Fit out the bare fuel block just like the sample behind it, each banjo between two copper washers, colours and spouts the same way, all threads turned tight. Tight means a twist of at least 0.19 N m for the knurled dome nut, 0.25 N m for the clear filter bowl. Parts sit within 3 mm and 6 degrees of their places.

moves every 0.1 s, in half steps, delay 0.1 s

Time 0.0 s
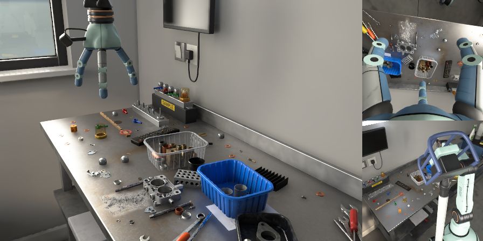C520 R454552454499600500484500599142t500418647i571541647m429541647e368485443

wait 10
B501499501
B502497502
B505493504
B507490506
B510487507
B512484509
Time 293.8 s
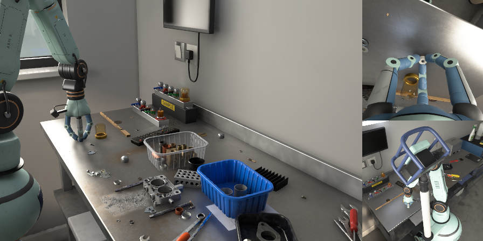C520 R408621533500600500464500593013t500485646i513507646m487507646e390484491

R500468502
R504432502500502500500
R519412510500506500500
R538416524500510500500
R560432540500512500500
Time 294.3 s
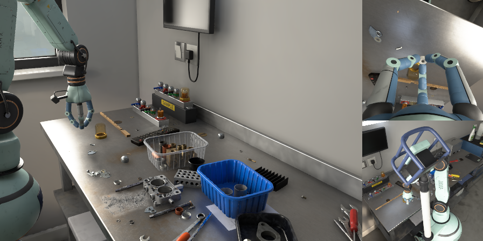C520 R411606535500600500467500594013t500485646i513507646m487507646e385481481

R579454552498512500500
R591474557498512500500
R591488557500512500500
R589496557500510500500
R589500557500510498500
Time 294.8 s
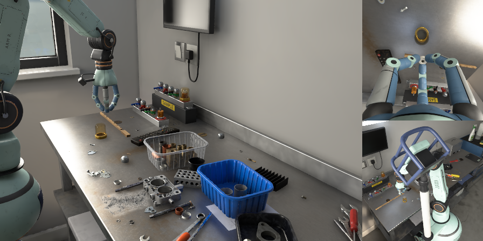C520 R434597549499600500477500597013t500485646i513507646m487507646e391484490

R593500557500512498500
R591500557502512498500
R591500557502512498500
R593502559500512498500
R591504559500512498500
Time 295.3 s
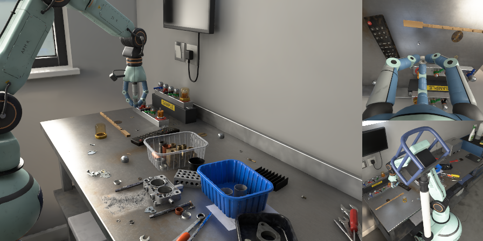C520 R459597565499600500488500599013t500485646i513507646m487507646e407494505

R587506557502512498500
R574512547502510498500
R557516536500508498500
R530510519
hold
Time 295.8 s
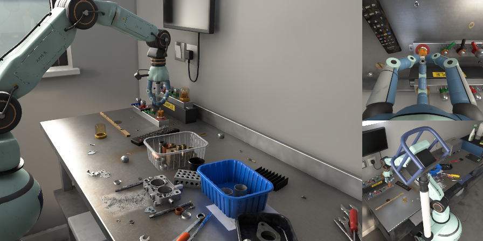C520 R479600578499600499498501600013t500485646i513507646m487507646e421510518

R500500500502500498500
hold
hold
R500504500
R498508498
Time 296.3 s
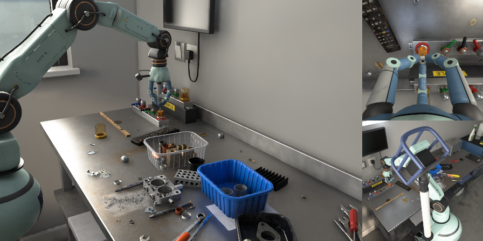C520 R479600578500600500498500600013t500485646i513507646m487507646e421510519

R498510498
R500510500
R500510500
R500510500
R500510500
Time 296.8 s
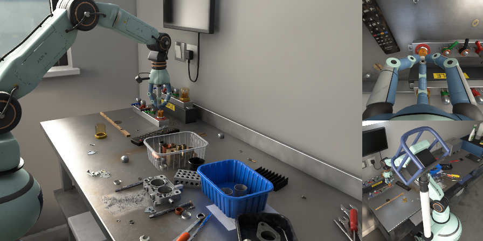C520 R479603578500600500498500600013t500485646i513507646m487507646e422511519

R500512500
R500514500
R498514500i495496497
Ri495495497
Rt500503499i496496498m505498498
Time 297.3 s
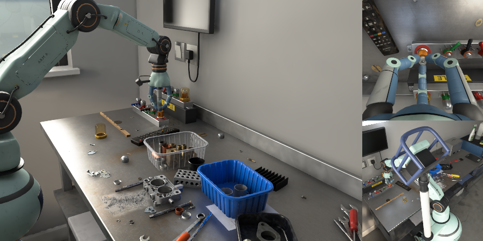C520 R479606578500600500498500600013t500486646i512507646m487507646e422512519

Rt500501499i499499499m502499499
Rt500499500i501501500m499500500
Rt500497500i503502500m498501500
hold
R500500500
